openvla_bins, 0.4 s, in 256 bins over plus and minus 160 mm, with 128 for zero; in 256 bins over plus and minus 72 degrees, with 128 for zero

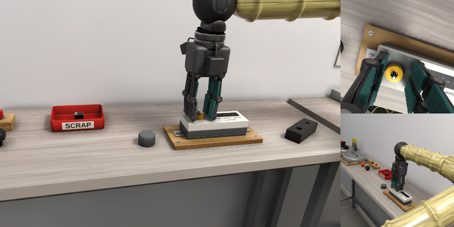R 69 -10 682, -8 91 40, 95 -5 31, 36. Camera 1183, 7 -91 -40

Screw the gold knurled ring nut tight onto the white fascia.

128 128 128 134 56 96 82
